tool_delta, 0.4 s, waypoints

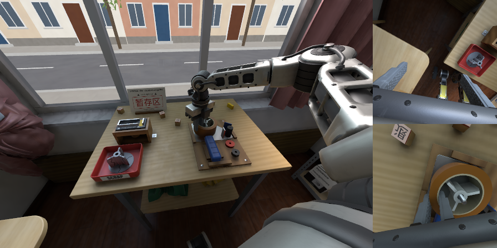R 53 371 423, 0 100 0, 80 0 61, 16. L -460 154 187, 0 100 0, 91 0 42, 110. Base. Head -25 40. Camera 426, 0 64 77, 100 0 0

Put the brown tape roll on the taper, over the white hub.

R500500500500499500515 L499499500 B500500500
